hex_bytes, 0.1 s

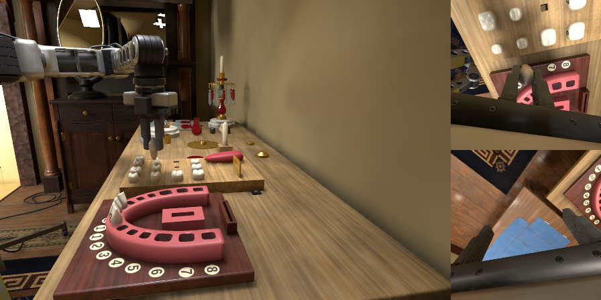R -328 11 202, 0 100 0, 46 0 89, 110. L -166 164 645, 0 100 0, 97 0 -26, 20. Base. Camera 298, 0 26 97, 100 -1 0

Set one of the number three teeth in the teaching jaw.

8008008008008008000006E083A8057FE7FC892FFB800800800
